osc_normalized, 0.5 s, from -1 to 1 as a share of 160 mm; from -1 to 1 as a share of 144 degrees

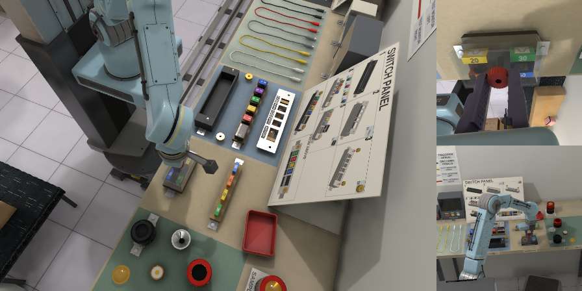R 444 -348 75, 0 0 -100, 16 -99 1, 24. Camera 619 -590 715, -14 46 -88, 93 37 4

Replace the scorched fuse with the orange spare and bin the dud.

[0.054, 0.052, 0.008, -0.002, 0.003, 0.435, 0.50]
